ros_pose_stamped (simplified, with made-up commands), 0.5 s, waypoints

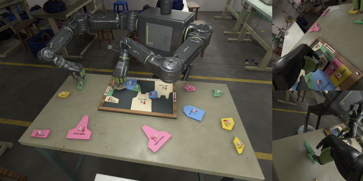R 466 -326 46, -2 1 -100, -83 56 2, 14, tips 15 27 124, 15 68 126, 6 43 74, -10 40 66, -21 39 60. L 383 -87 47, 1 2 -100, -98 -18 -2, 1, tips 17 -34 125, 17 -56 126, 7 -44 64, -10 -42 57, -22 -42 52. Base. Camera 867 366 608, -60 -42 -69, -55 84 -3
right_pose: {position: {x: 0.4657, y: -0.3263, z: 0.0460}, orientation: {x: 0.471, y: -0.882, z: -0.009, w: 0.005}}
right_gripper: {position: 0.0137}
right_thumb: {thumb_x: 0.0148, thumb_y: 0.0266, thumb_z: 0.1243}
right_index: {index_x: 0.0149, index_y: 0.0675, index_z: 0.1257}
right_middle: {middle_x: 0.0063, middle_y: 0.0432, middle_z: 0.0740}
right_ring: {ring_x: -0.0102, ring_y: 0.0401, ring_z: 0.0660}
right_little: {little_x: -0.0212, little_y: 0.0393, little_z: 0.0596}
left_pose: {position: {x: 0.3828, y: -0.0865, z: 0.0469}, orientation: {x: -0.769, y: 0.639, z: 0.000, w: 0.011}}
left_gripper: {position: 0.0012}
left_thumb: {thumb_x: 0.0168, thumb_y: -0.0339, thumb_z: 0.1246}
left_index: {index_x: 0.0166, index_y: -0.0561, index_z: 0.1259}
left_middle: {middle_x: 0.0065, middle_y: -0.0441, middle_z: 0.0642}
left_ring: {ring_x: -0.0103, ring_y: -0.0424, ring_z: 0.0574}
left_little: {little_x: -0.0217, little_y: -0.0415, little_z: 0.0520}
base: {forward: 0.0000, left: 0.0000, turn_left: 0.000}

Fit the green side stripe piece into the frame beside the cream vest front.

right_pose: {position: {x: 0.4663, y: -0.3242, z: 0.0248}, orientation: {x: 0.471, y: -0.882, z: -0.010, w: 0.005}}
right_gripper: {position: 0.0000}
right_thumb: {thumb_x: 0.0149, thumb_y: 0.0353, thumb_z: 0.1243}
right_index: {index_x: 0.0163, index_y: 0.0548, index_z: 0.1259}
right_middle: {middle_x: 0.0062, middle_y: 0.0434, middle_z: 0.0740}
right_ring: {ring_x: -0.0103, ring_y: 0.0400, ring_z: 0.0658}
right_little: {little_x: -0.0216, little_y: 0.0394, little_z: 0.0592}
left_pose: {position: {x: 0.3806, y: -0.0861, z: 0.0331}, orientation: {x: -0.764, y: 0.645, z: 0.000, w: 0.006}}
left_gripper: {position: 0.0000}
left_thumb: {thumb_x: 0.0176, thumb_y: -0.0426, thumb_z: 0.1226}
left_index: {index_x: 0.0178, index_y: -0.0476, index_z: 0.1230}
left_middle: {middle_x: 0.0065, middle_y: -0.0441, middle_z: 0.0640}
left_ring: {ring_x: -0.0106, ring_y: -0.0419, ring_z: 0.0572}
left_little: {little_x: -0.0212, little_y: -0.0411, little_z: 0.0528}
base: {forward: -0.0001, left: -0.0001, turn_left: 0.000}
